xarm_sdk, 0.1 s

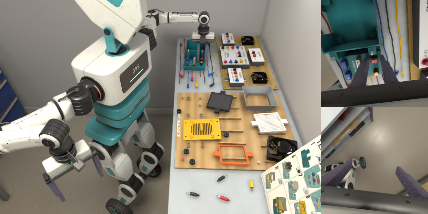R 220 -470 229, 0 0 -100, -40 -92 0, 128. L 200 619 52, 4 -10 -99, 94 35 0, 33. Base. Camera 705 -711 993, -39 61 -69, 87 48 -6
right.set_servo_cartesian([219.8, -470.2, 229.2, -179.9, 0.1, -23.5])
right.set_gripper_position(850)
left.set_servo_cartesian([199.6, 619.4, 51.5, 179.9, 6.0, 110.2])
left.set_gripper_position(217)
base.move(0.0, 0.0, 0.0)

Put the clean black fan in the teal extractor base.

right.set_servo_cartesian([220.0, -470.2, 228.8, -179.9, 0.1, -23.5])
left.set_servo_cartesian([199.4, 619.5, 54.3, 179.9, 5.9, 110.3])
base.move(-0.1, 0.0, 0.0)
